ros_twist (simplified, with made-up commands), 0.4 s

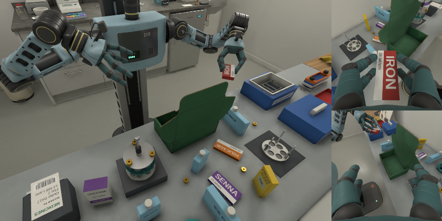R 371 -156 1140, 28 77 -58, 92 -39 -7, 112, tips 19 -66 131, 19 66 131, -19 66 131, -19 -66 131. L 433 286 1051, 53 -53 -66, -72 -70 -1, 39, tips 19 27 131, 19 -27 131, -19 -30 132, -19 30 132. Base. Camera 882 -311 1430, -62 38 -68, 50 86 3

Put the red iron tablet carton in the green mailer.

right_twist: {linear: {x: 0.000, y: 0.000, z: 0.000}, angular: {x: 0.00, y: 0.00, z: 0.00}}
right_gripper: {position: 0.112}
right_thumb: {thumb_x: 0.000, thumb_y: 0.000, thumb_z: 0.000}
right_index: {index_x: 0.000, index_y: 0.000, index_z: 0.000}
right_middle: {middle_x: 0.000, middle_y: 0.000, middle_z: 0.000}
right_ring: {ring_x: 0.000, ring_y: 0.000, ring_z: 0.000}
left_twist: {linear: {x: 0.039, y: -0.212, z: -0.070}, angular: {x: 0.04, y: 0.02, z: -0.55}}
left_gripper: {position: 0.039}
left_thumb: {thumb_x: 0.000, thumb_y: 0.000, thumb_z: 0.000}
left_index: {index_x: 0.000, index_y: 0.000, index_z: 0.000}
left_middle: {middle_x: 0.000, middle_y: 0.005, middle_z: -0.003}
left_ring: {ring_x: 0.000, ring_y: -0.005, ring_z: -0.003}
cmd_vel: {linear: {x: 0.000, y: 0.000}, angular: {z: 0.000}}
